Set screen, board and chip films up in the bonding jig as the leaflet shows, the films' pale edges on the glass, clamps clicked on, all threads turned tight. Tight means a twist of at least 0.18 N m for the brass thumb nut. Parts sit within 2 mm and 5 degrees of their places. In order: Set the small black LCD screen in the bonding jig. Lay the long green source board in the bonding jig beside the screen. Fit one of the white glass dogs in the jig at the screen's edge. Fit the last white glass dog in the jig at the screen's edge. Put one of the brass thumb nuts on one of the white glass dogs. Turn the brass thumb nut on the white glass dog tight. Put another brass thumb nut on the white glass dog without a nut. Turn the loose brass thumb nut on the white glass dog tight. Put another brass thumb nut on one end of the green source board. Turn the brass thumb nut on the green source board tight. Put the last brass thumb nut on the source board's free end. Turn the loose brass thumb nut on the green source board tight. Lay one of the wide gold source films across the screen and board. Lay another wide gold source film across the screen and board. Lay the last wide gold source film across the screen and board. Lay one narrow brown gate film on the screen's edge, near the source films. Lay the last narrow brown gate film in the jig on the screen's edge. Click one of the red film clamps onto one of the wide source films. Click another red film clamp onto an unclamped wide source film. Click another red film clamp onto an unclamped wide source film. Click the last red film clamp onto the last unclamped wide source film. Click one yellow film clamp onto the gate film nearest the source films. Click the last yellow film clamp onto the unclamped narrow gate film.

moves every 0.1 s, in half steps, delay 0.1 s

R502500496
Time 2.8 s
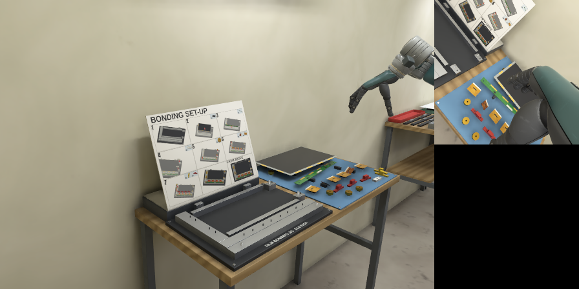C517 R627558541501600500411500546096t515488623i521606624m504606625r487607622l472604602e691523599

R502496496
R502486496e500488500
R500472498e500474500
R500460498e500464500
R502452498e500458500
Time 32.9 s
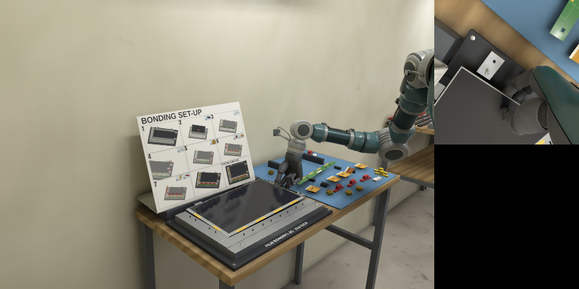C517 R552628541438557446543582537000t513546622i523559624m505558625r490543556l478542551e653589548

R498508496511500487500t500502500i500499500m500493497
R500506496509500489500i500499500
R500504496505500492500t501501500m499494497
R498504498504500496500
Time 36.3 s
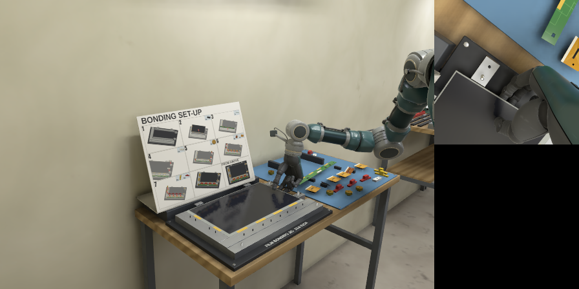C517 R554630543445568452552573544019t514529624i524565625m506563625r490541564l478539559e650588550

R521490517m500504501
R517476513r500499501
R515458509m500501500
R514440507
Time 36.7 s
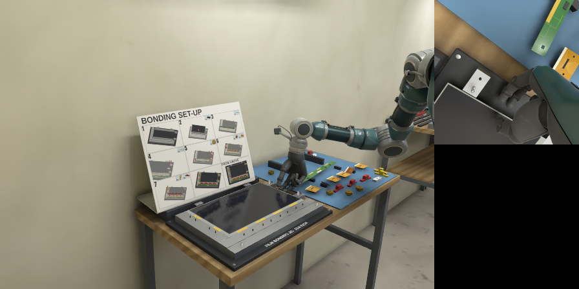C517 R558628546445568452552573544021t514529624i524565625m506566626r490541565l478539560e654586552

R512446507504496500500m500499499
R515470513508488500500
R517490519512480499500
R522496527516472499500
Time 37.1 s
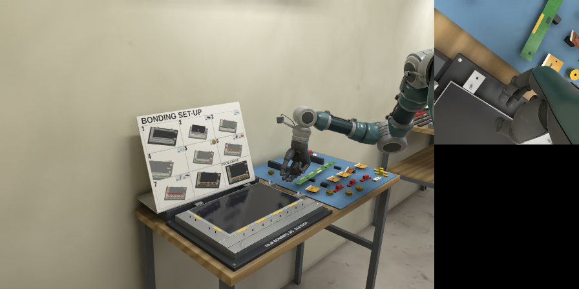C517 R561619548447570452551572548021t514529624i524565625m506565625r490540566l478539560e655583555

R524496531520468499500
R526496530522466499500
R526496530522464499500
R526494530522464499500
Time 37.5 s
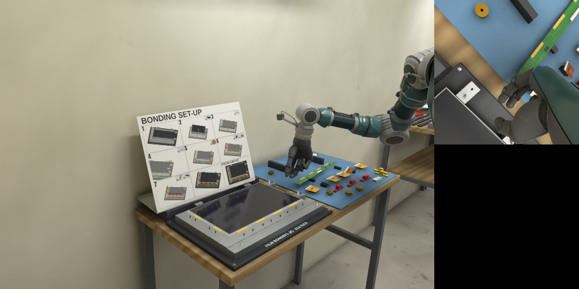C517 R566619555458577451539564567020t514529624i524565625m506565625r490540566l478539560e659577561

R526494532522466499500
R526496530520466499500
R526496530520466499500e529462522
R526496530522466499500e531460520
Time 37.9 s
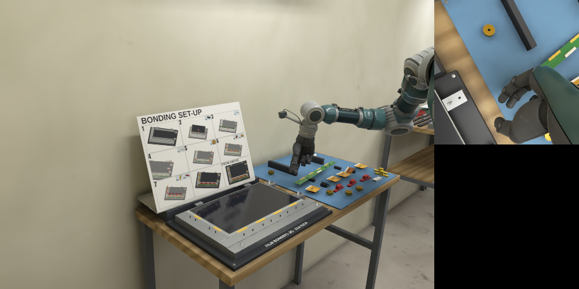C517 R572618562471584454520552583020t514529624i524565625m506565625r490540566l478539560e664570566

R526496530522466499500
R528496530522466499500
R526496530522466501500
R526496528522466501500
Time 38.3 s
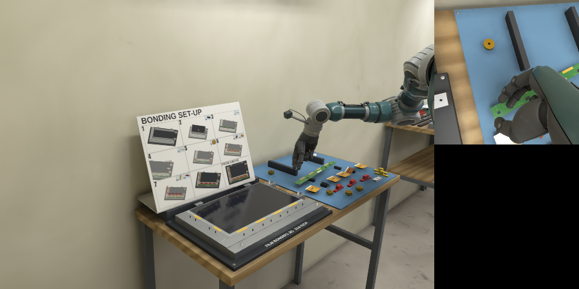C517 R578618569483591462498539592021t514529624i524565625m506565625r490540566l478539560e671562569

R528498528520466499500
R528498528520466499500
R526498530522466499500
R526496528522466499500e539502480
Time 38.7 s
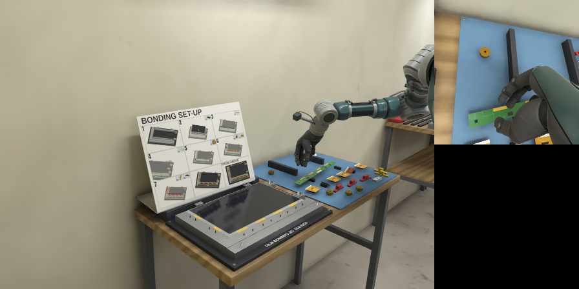C517 R584617576491596472475525594021t514529624i524565625m506565625r490540566l478539560e678557569

R528496528522466499500e542524463
R528498528522468499500e543532455
R528498528522468499500e539524457
R526498528520468499500e536516464
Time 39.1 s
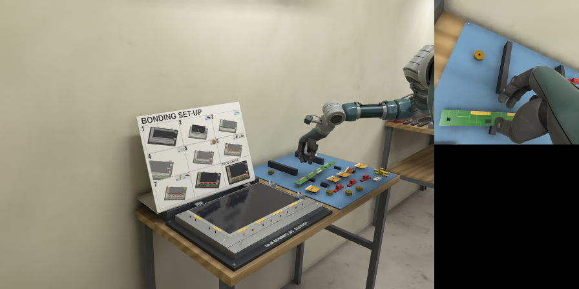C517 R590617583498599486452511587021t514529624i524565625m506565625r490540566l478539560e686560563

R524498525518470499500e530508472
R517498519514478499500e523504479
R511500509508486500500e513502487
R504500504504494500500
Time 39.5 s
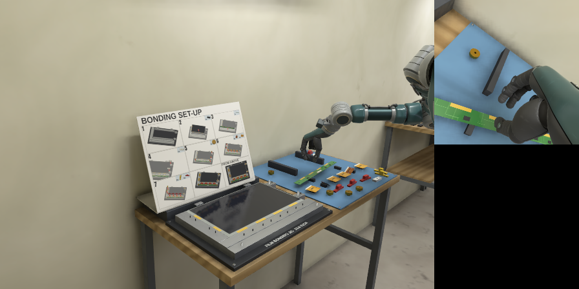C517 R595617589500600498435501576021t514529624i524565625m506565625r490540566l478539560e693562557

hold
hold
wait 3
R498500496
hold
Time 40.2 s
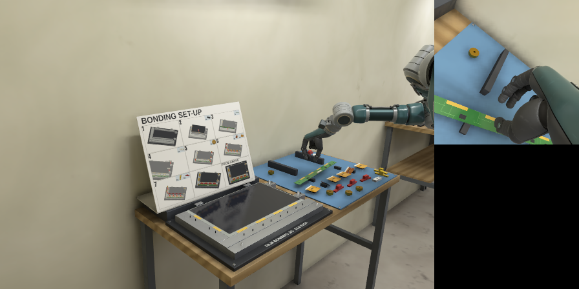C517 R596617590500600500433500575021t514529624i524565625m506565625r490540566l478539560e694562556

R498500498
hold
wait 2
Rt501495501i500506502m500496498
Rt500483503i498519503m499485486
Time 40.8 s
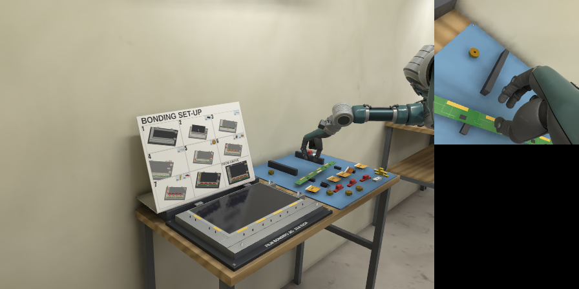C517 R595617590500600500433500575021t515529624i524565625m506565625r490540566l478539560e694562556

Rt500469501i495531500m499478467
Rt500466498i495532497m500483461
Rt501475496i494521496m501495470
Rm501500485
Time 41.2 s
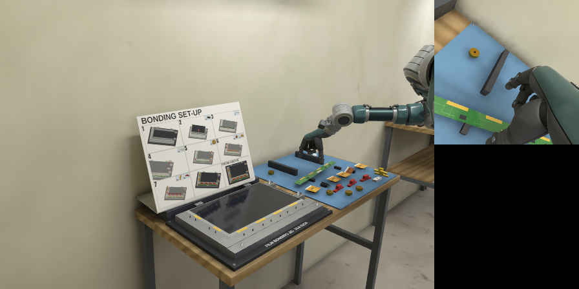C517 R595617590500600500433500575061t515495625i519601626m505542586r490540566l478539560e694562556

Ri497502499m501500494
Rm500501496
R500500500t499502501i499497501m500501497
R511506511500496502500t500508501i500492501e509506487
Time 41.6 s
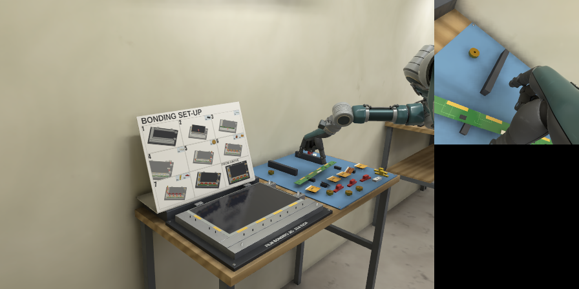C517 R595617590500600500433500575071t515488623i515604624m506543575r490540566l478539560e694562556

R526512526500490504500t500512501i500488501e520512471
R541518542500486508500t500513501i500488497e528514462
R549524551501484510500i500489491e526512462
R547536551500484508500i501488484e516518465
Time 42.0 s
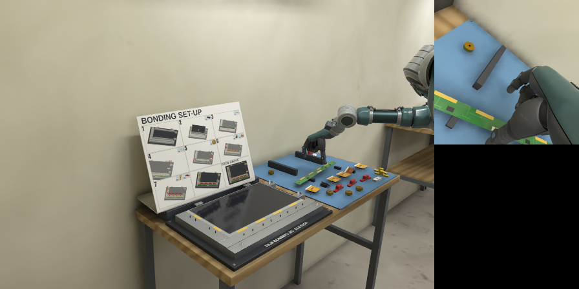C517 R601620596496600500428498569049t515502627i515588624m506544575r490540566l478539560e697564551

R539544544500486506500t500501497i501490486e502524472
R522544525500492504500t500505493i501491492e495522482
R509538509t500510485i500497497
R502522500t500511484i500497499
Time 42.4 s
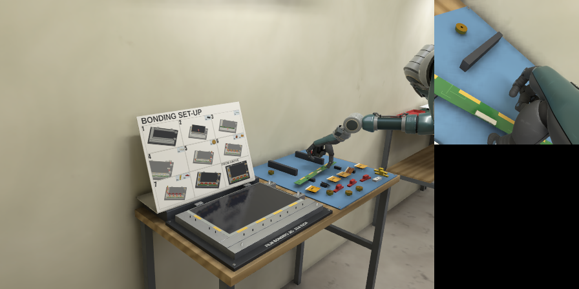C517 R608629604492600499423495563037t516508621i516575608m506544575r490540566l478539560e699568545

Rt501510489i500498500
Rt500501501i501496499l501500499
Rt500510500i502487496m500500497r500500498l501501498
Rt500502498i500501500m500500499r500500501l501500500
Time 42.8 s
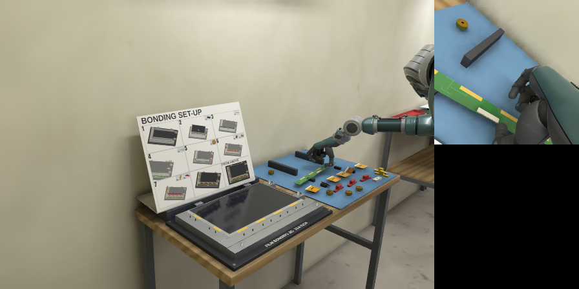C517 R609630604492600499423495563025t516517610i517571607m506544574r490540566l479539560e699569544

Rt500499496i499504501m500500501r500500501l500500501
R498498498t501496498l500500501
Rt501501500m500500501
hold
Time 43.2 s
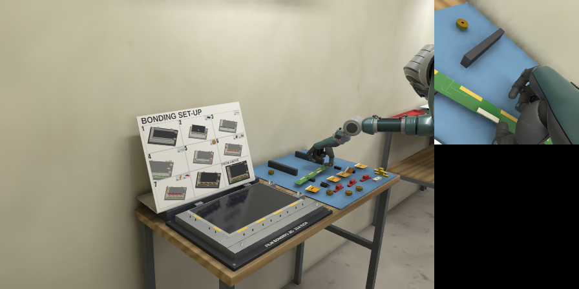C517 R608630604492600499423495563024t516519607i517572607m506544574r490540566l479539560e699569544

R498498498t500502500
hold
hold
R494512492500498496500
R489522485501498490500
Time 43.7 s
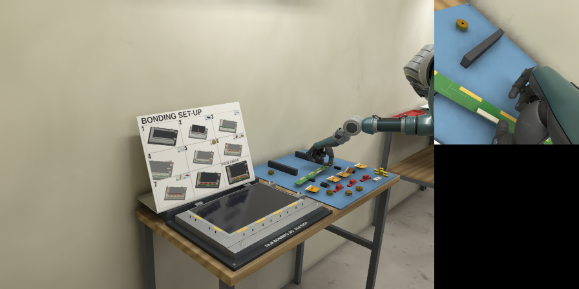C517 R608630604493600499423495563022t517521607i517572607m506544574r490540566l479539560e698569544

R489528485501498488500
R491524487502500492500
R495524490500500494500
R498522494
